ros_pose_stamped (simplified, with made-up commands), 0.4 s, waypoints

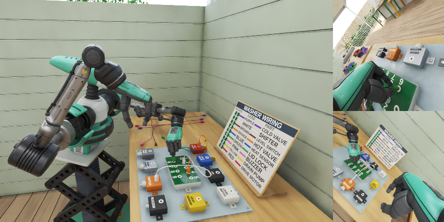R 428 -390 379, -1 0 -100, 85 53 -1, 16, tips 15 25 124, 15 68 126, 7 43 74, -10 40 66, -21 39 60. L 499 -56 80, 15 -11 -98, 24 97 -8, 0, tips 15 -38 123, 17 -54 124, 6 -44 73, -10 -41 65, -21 -39 58. Base. Camera 593 -904 594, -14 94 -32, 99 15 0
right_pose: {position: {x: 0.4281, y: -0.3904, z: 0.3794}, orientation: {x: -0.486, y: -0.874, z: 0.003, w: 0.004}}
right_gripper: {position: 0.0157}
right_thumb: {thumb_x: 0.0149, thumb_y: 0.0249, thumb_z: 0.1242}
right_index: {index_x: 0.0151, index_y: 0.0681, index_z: 0.1256}
right_middle: {middle_x: 0.0066, middle_y: 0.0431, middle_z: 0.0739}
right_ring: {ring_x: -0.0097, ring_y: 0.0399, ring_z: 0.0658}
right_little: {little_x: -0.0215, little_y: 0.0391, little_z: 0.0596}
left_pose: {position: {x: 0.4986, y: -0.0558, z: 0.0802}, orientation: {x: 0.115, y: 0.989, z: -0.048, w: 0.081}}
left_gripper: {position: 0.0000}
left_thumb: {thumb_x: 0.0154, thumb_y: -0.0384, thumb_z: 0.1229}
left_index: {index_x: 0.0166, index_y: -0.0537, index_z: 0.1238}
left_middle: {middle_x: 0.0064, middle_y: -0.0436, middle_z: 0.0731}
left_ring: {ring_x: -0.0098, ring_y: -0.0407, ring_z: 0.0650}
left_little: {little_x: -0.0215, little_y: -0.0391, little_z: 0.0584}
base: {forward: 0.0000, left: 0.0000, turn_left: 0.000}

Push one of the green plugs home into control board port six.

right_pose: {position: {x: 0.4282, y: -0.3902, z: 0.3792}, orientation: {x: -0.486, y: -0.874, z: 0.004, w: 0.004}}
right_gripper: {position: 0.0159}
right_thumb: {thumb_x: 0.0150, thumb_y: 0.0250, thumb_z: 0.1242}
right_index: {index_x: 0.0150, index_y: 0.0678, index_z: 0.1256}
right_middle: {middle_x: 0.0065, middle_y: 0.0433, middle_z: 0.0734}
right_ring: {ring_x: -0.0097, ring_y: 0.0399, ring_z: 0.0659}
right_little: {little_x: -0.0207, little_y: 0.0390, little_z: 0.0592}
left_pose: {position: {x: 0.4996, y: -0.0549, z: 0.0614}, orientation: {x: 0.115, y: 0.989, z: -0.047, w: 0.080}}
left_gripper: {position: 0.0002}
left_thumb: {thumb_x: 0.0163, thumb_y: -0.0531, thumb_z: 0.1182}
left_index: {index_x: 0.0188, index_y: -0.0398, index_z: 0.1191}
left_middle: {middle_x: 0.0064, middle_y: -0.0436, middle_z: 0.0701}
left_ring: {ring_x: -0.0098, ring_y: -0.0407, ring_z: 0.0620}
left_little: {little_x: -0.0210, little_y: -0.0391, little_z: 0.0558}
